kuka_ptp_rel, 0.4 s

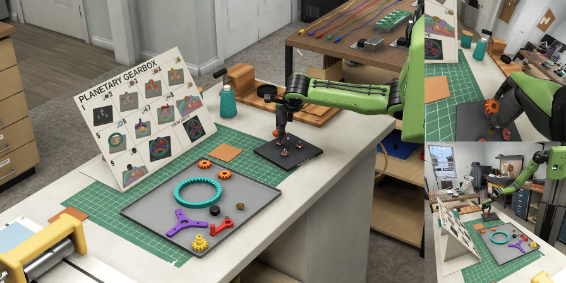R joints 4 34 92 -79 79, 475 -459 63, 13 4 -99, 28 -96 0, 18, tips 15 24 124, 16 68 125, 6 45 63, -10 43 56. Torso joints 848. Base. Camera 149 1209 1060, 26 -81 -52, -96 -27 -6

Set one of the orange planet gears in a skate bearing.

PTP_REL {A1 0.06, A2 -0.12, A3 -0.98, A4 1.12, A5 -0.62}
GRIP(2.8)
SET_thumb({thumb_x 1.7, thumb_y 0.2, thumb_z 0.3})
